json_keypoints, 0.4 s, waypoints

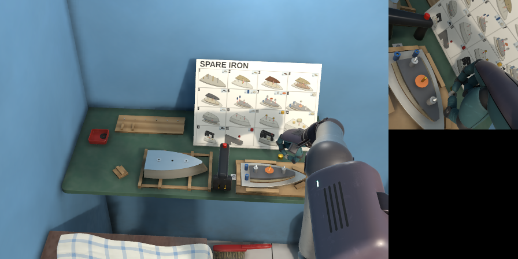R 401 -295 930, 5 -2 -100, 99 -15 5, 2, tips 17 34 106, 18 58 108, 7 45 63, -10 42 56, -22 42 51. Base. Camera -202 623 2014, 56 -48 -67, -66 -75 0
{"arm": {"points": [394.8, -293.0, 1049.3, 389.6, -293.6, 928.9, 411.5, -296.8, 930.1], "thumb": [17.4, 34.0, 106.1], "index": [18.5, 57.7, 108.0], "middle": [6.8, 44.7, 63.1], "ring": [-9.9, 42.3, 56.1], "little": [-21.8, 41.8, 50.8]}, "base": [0.0, 0.0, 0.000]}

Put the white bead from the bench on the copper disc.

{"arm": {"points": [418.2, -243.3, 1033.7, 413.8, -243.8, 913.4, 433.7, -242.2, 914.3], "thumb": [17.8, 38.9, 104.0], "index": [19.3, 52.9, 105.7], "middle": [6.8, 44.8, 63.2], "ring": [-10.0, 42.5, 56.1], "little": [-21.1, 41.0, 51.2]}}
